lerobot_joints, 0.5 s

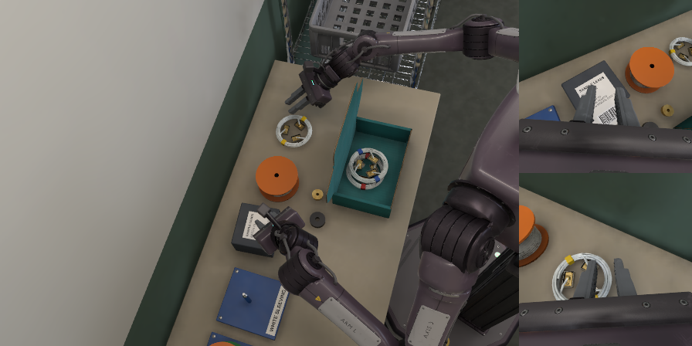R joints 45 23 -57 62 -35 -3 -141, 656 -9 73, 45 66 -60, 82 -57 0, 23. L joints -21 42 25 124 -61 -33 -113, 469 336 184, 67 -15 -73, -22 -98 0, 25. Torso joints 797. Base. Camera 82 573 1441, 34 -24 -91, -78 -61 -14
{"right_j1.pos": 45.1, "right_j2.pos": 23.0, "right_j3.pos": -57.3, "right_j4.pos": 61.8, "right_j5.pos": -34.9, "right_j6.pos": -2.8, "right_j7.pos": -140.7, "right_grip.pos": 21, "left_j1.pos": -21.4, "left_j2.pos": 41.7, "left_j3.pos": 25.5, "left_j4.pos": 124.1, "left_j5.pos": -61.5, "left_j6.pos": -32.5, "left_j7.pos": -112.6, "left_grip.pos": 23, "t1.pos": 796.9, "forward.pos": 0.0, "left.pos": 0.0, "turn_left.pos": 0.0}

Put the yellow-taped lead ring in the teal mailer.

{"right_j1.pos": 45.8, "right_j2.pos": 16.2, "right_j3.pos": -60.6, "right_j4.pos": 48.3, "right_j5.pos": -30.8, "right_j6.pos": 3.0, "right_j7.pos": -145.2, "right_grip.pos": 21, "left_j1.pos": -21.5, "left_j2.pos": 41.7, "left_j3.pos": 25.5, "left_j4.pos": 124.2, "left_j5.pos": -61.5, "left_j6.pos": -32.6, "left_j7.pos": -112.6, "left_grip.pos": 23, "t1.pos": 796.9, "forward.pos": 0.0, "left.pos": -0.2, "turn_left.pos": 0.0}
